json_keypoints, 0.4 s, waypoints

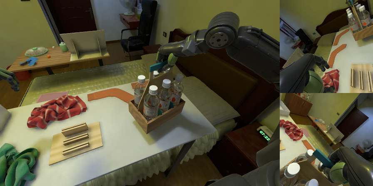R 459 -252 1176, 19 10 -98, 89 40 21, 0, tips 15 49 121, 22 53 125, 5 50 124, -13 49 122, -26 52 109. L 504 281 1178, 8 -9 -99, -62 78 -12, 49, tips 15 -15 124, 24 -79 126, 6 -79 125, -10 -40 66, -22 -39 59. Base. Camera 104 -30 1433, 69 -25 -68, -34 -94 0
{"right": {"points": [436.5, -264.0, 1293.0, 450.3, -256.4, 1173.6, 468.1, -248.3, 1177.9], "thumb": [14.8, 48.5, 121.2], "index": [22.1, 53.0, 125.1], "middle": [4.7, 50.5, 123.5], "ring": [-12.9, 49.1, 121.6], "little": [-26.1, 52.2, 108.6]}, "left": {"points": [494.8, 291.9, 1296.9, 483.2, 307.4, 1173.6, 525.4, 254.0, 1182.1], "thumb": [15.1, -15.1, 124.4], "index": [24.2, -78.6, 125.8], "middle": [6.3, -78.8, 125.3], "ring": [-9.9, -40.3, 66.1], "little": [-21.5, -39.2, 59.5]}, "base": [0.0, 0.0, 0.000]}

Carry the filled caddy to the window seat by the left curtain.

{"right": {"points": [434.1, -264.3, 1295.9, 448.2, -256.7, 1176.5, 466.0, -248.6, 1180.8], "thumb": [20.7, 79.5, 100.8], "index": [19.6, 31.9, 114.5], "middle": [4.9, 43.2, 119.7], "ring": [-12.9, 49.0, 121.6], "little": [-25.0, 51.9, 108.6]}, "left": {"points": [492.2, 291.6, 1298.0, 480.9, 307.0, 1174.7, 523.1, 253.7, 1183.2], "thumb": [15.4, -15.3, 124.4], "index": [24.2, -78.5, 125.8], "middle": [6.3, -78.8, 125.2], "ring": [-10.0, -39.9, 65.6], "little": [-21.3, -39.4, 59.4]}, "base": [-42.6, 29.4, -0.116]}
